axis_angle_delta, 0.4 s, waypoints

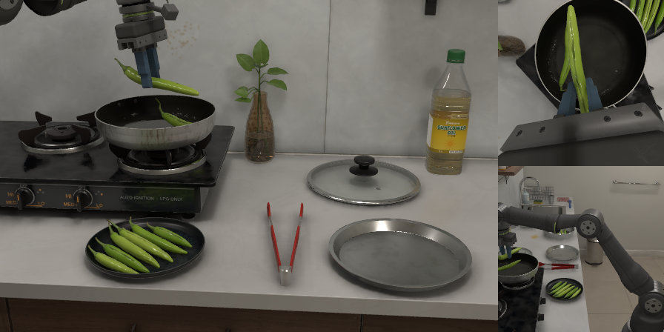R 643 309 1097, 7 -14 -99, -90 -44 0, 21. Camera -9 -779 1405, 60 71 -37, 77 -64 0

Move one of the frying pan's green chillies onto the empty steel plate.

position: 0.4 -2.1 0.0; gripper: 2.0
